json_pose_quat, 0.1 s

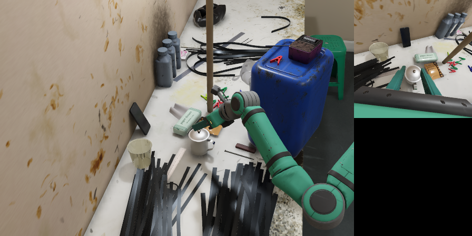R 688 -75 158, 60 -39 -70, -54 -84 0, 52. Camera 447 1080 1141, 22 -75 -63, -97 -24 -5
{"arm": {"position": [0.688, -0.075, 0.158], "rotation": [0.110, 0.886, -0.259, 0.368], "gripper": 0.052}}

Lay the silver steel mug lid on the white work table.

{"arm": {"position": [0.681, -0.081, 0.155], "rotation": [0.109, 0.887, -0.266, 0.361]}}
